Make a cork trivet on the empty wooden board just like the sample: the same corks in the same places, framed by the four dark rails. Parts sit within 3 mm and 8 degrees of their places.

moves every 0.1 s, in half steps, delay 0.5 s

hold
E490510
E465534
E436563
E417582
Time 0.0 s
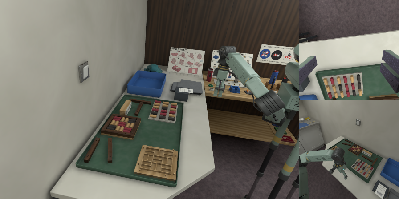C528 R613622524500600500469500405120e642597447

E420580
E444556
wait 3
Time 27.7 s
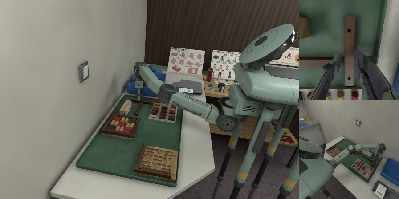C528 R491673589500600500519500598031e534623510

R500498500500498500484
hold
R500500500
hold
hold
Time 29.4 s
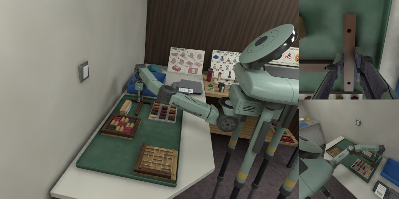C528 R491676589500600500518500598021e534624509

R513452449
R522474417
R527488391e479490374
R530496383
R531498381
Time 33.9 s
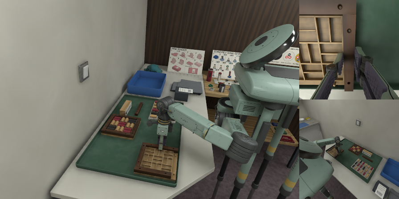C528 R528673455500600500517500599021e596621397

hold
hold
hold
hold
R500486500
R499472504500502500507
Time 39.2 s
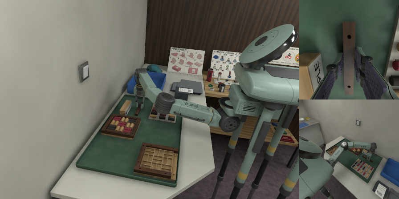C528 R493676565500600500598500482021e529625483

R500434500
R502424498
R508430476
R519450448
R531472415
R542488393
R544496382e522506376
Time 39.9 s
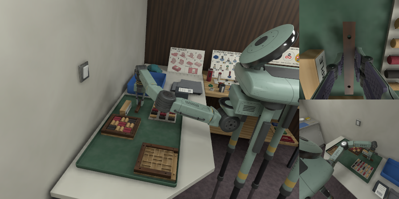C528 R493668565500600500598500482021e530621484

R544500382500498498500
R546502382
R546500382
R546500380
R546500380e576488393
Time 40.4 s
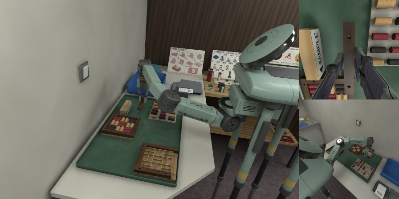C528 R500656549499600500598501482021e534614467

R544500382e588482399
R546500380
R546502380e594508412
R546502382e609494419
R547500380e615500427
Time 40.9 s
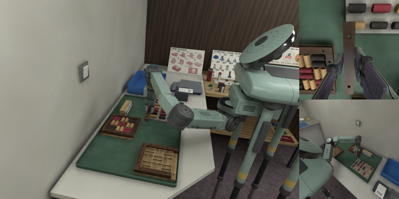C528 R512656517499600500598501482021e545617435

R546500382e619502438
R544500380e625502447
R545500378e633492460
R546504382e627496473
R544508384e616510479
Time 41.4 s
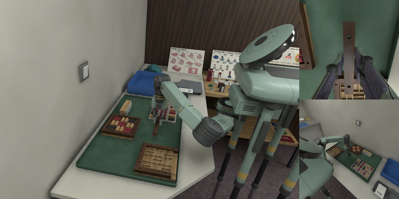C528 R524656485499600500598501482021e571615410

R540516395e608504491
R534524408e591508496
R525532435e559516498
R512534463
R503524485
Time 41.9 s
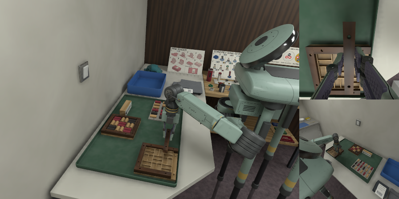C528 R537657453500600500598501482021e605615397

R502508498
hold
R500500500
R500502500
R502512498498498500500
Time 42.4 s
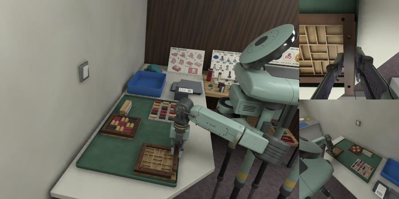C528 R545663433500600500598500482021e625620395

R504522497496498501500
R502522498
R500516500
R498510502
R499506504
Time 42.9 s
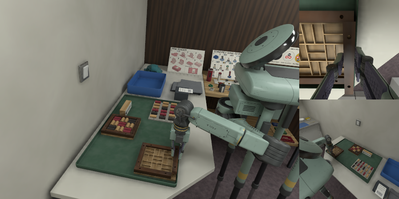C528 R545665432500600500598500483021e625620395

R498506502
R498508500
R498510500
R500512500
R500512500
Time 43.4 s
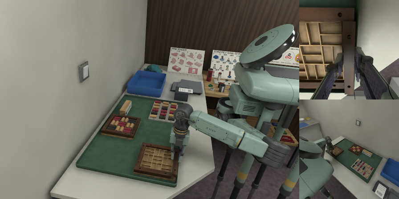C528 R545670432500600498599500483021e626622395

R500510500
R500506500
hold
hold
R500502500500500500510
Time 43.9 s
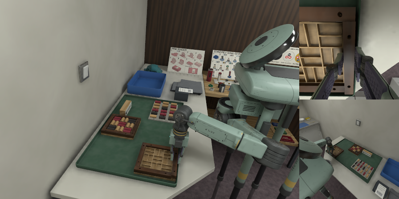C528 R545672432500600498599500483021e625623395

R500502500498500500506
hold
hold
hold
hold
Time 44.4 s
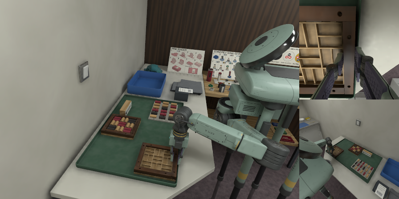C528 R545673432500600499599500483021e626624394

R500488500
R499476504500502500523
R494464523
R488456549502500500500
R478466583
R471486609
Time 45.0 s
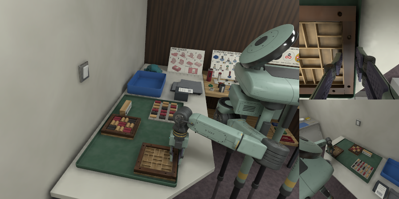C528 R545673432500600498599500483027e626624394

R468496626
R468500628
R468500628e378482534
R468502626e373496541
R467502622502502502500e377502551
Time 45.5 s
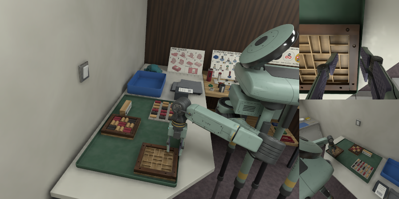C528 R542665442499600499599500483050e618617396

R468500626e375510561
R467500624e385502573
R467502624504500499500e395496584
R467500624e396514590
R467502624e406516596
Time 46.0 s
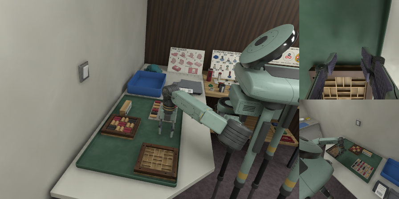C528 R534664476500600498599500483051e587610404

R470504613e428502594
R473502600e446496585
R480504579
R484508556
R491506528
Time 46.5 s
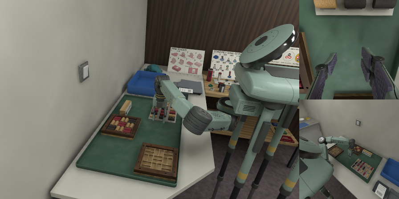C528 R525664509500600499598500482051e555611426

R496502509
hold
R500500500
R500504500
R500516500
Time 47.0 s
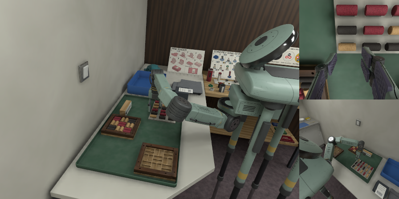C528 R519665533500600499598500482051e541611447

R500528500
R500532500
R500528500
R500520500
R500510500500500500489
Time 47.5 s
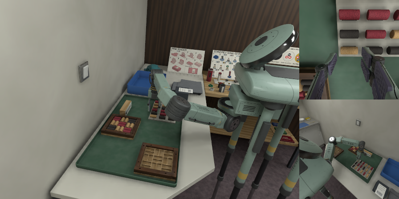C528 R518665535500600500598500482050e541611448

hold
R500498500
hold
hold
hold
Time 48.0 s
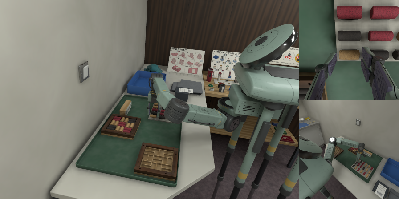C528 R518672535500600500598500482051e540614447

R500484500
R500468498500496500500
R499452482500480500500
R497448462500462500500e519488470
R493458426500452500500e528508440
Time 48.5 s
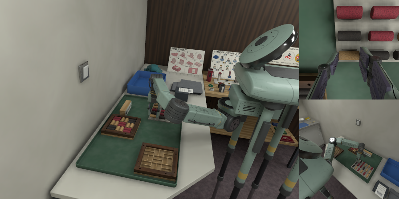C528 R518673535500600500598500482043e540614447

R489476394500450500500
R486490379500450500500
R489498380500452498500
R489502380498452498500
R487502380498452498500
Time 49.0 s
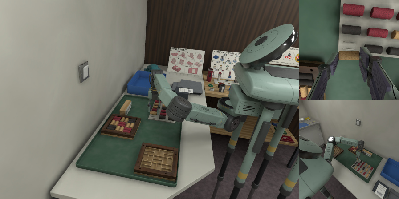C528 R518664531499600500600501496043e543610444

R487500380498452500500
R486500379500452500500
R488500378500452500500
R489500380498452500500
R486500379498452500500
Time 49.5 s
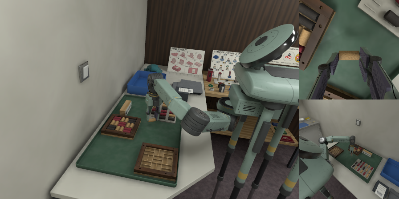C528 R515660500500600500591500541043e559612422

R487500382498454500500
R488502390500452500500
R490506400500452500500
R492510424498458500500
R495510448498466500500
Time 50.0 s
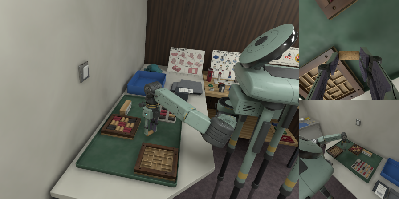C528 R512660467500600500564500577043e578613407

R498506476498480500500
R499502492
hold
hold
hold
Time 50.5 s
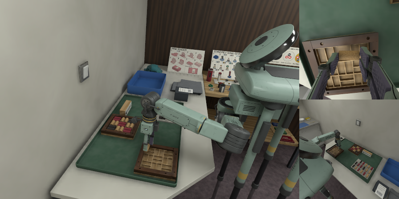C528 R509662440500600500526500597043e590613402

R498516500
R496532501
R498536498
R500532500
R500522500
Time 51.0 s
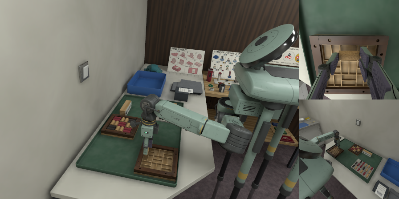C528 R509662437499600500517501599043e591613401

R500514500500500500510
R500506500500500500507
hold
hold
R500500500
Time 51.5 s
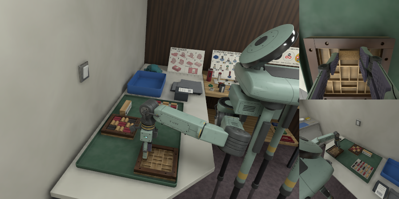C528 R508669437500600500517500599043e590616400

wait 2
R500488500
R503476504500504500500
R511468528500520500500
R524470557500538500500
R537478591500548500500
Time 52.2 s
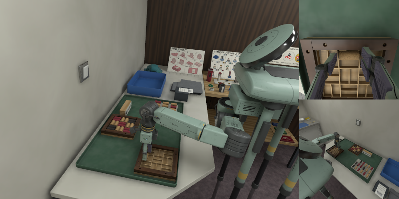C528 R508671437500600500517501599050e590617400

R546490612500548498500
R550498621500548498500
R550502621500548500500
R553502625502548500500
R553500625502548498500
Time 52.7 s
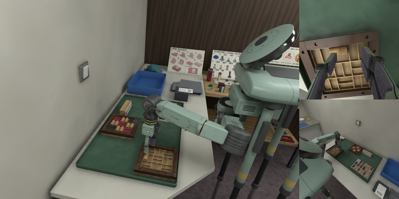C528 R512665445499600500536501593050e590615401

R551500625502550498500
R551500623502548498500
R551500623502548500500
R551500623502548500500
R551500625502548500500e414496587
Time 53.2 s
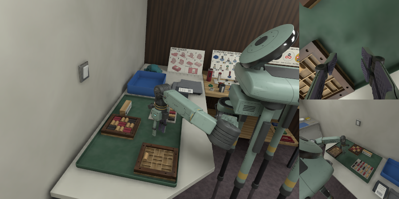C528 R525664478499600499573501568050e581612406

R551500625502550498500e400524599
R547502614502548498500e411528601
R543504602502548500500e431516600
R532506576502542500500
R524506557502534500500
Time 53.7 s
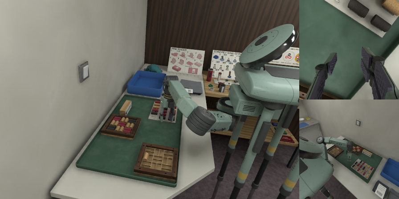C528 R539664511499600499595501530050e561609421

R511504528502518500500
hold
hold
hold
R500516500
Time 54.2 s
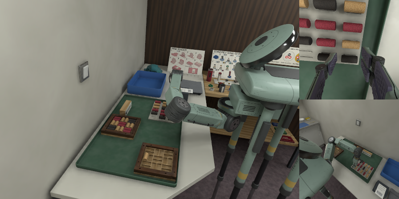C528 R550665537500600499599500487050e541612447

R500530500500502500500
R500534500
R500528500
R500518500
R500510500500500500489
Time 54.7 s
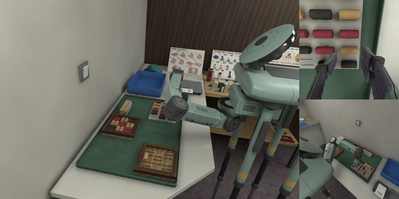C528 R551665539500600500598500482050e539613450

hold
hold
hold
R500484500
R500466498500496500500
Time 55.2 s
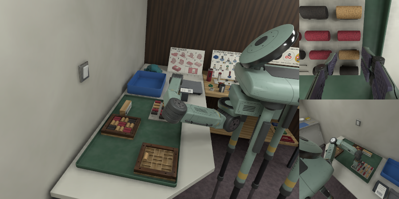C528 R551673539500600500598500482050e538616450

R495450485500480500500
R487446464500466500500
R475460431500458500500
R464478403500456500500
R460492389500456498500
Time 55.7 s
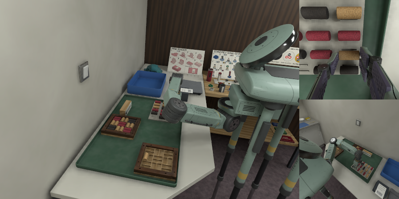C528 R551671539500600500598500482043e538615450

R459498387498458498500
R459500387498458500500
R459500385498456500500
R459500385498456500500
R459500387498456500500
